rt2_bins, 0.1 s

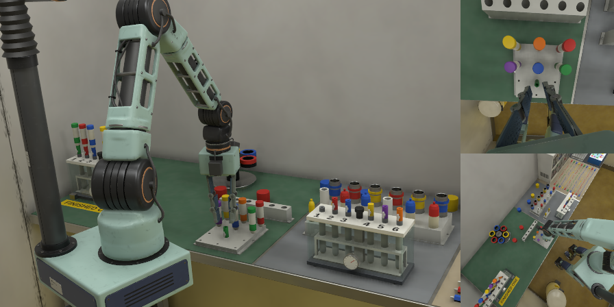R 398 137 944, 0 0 -100, 56 -83 0, 30. Base. Camera -589 -1055 1640, 62 72 -32, 74 -67 -7

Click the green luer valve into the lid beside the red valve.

0 128 128 126 128 128 128 200 128 128 128
